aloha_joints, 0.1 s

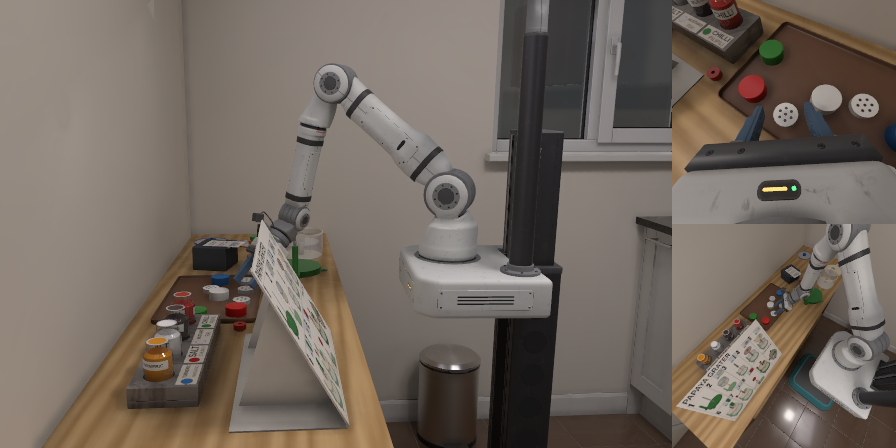R joints 22 43 124 -75 -43 -162, 574 -45 62, 55 49 -67, 66 -75 -1, 57. Torso joints 589. Base. Camera 389 1484 513, -3 -98 -19, -100 3 1
[0.377, 0.755, 2.162, -1.314, -0.752, -2.832, 0.52, 0.589, 0.000, 0.000, 0.000]

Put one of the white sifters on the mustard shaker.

[0.360, 0.814, 2.135, -1.260, -0.759, -2.881, 0.52, 0.589, 0.000, 0.000, 0.000]
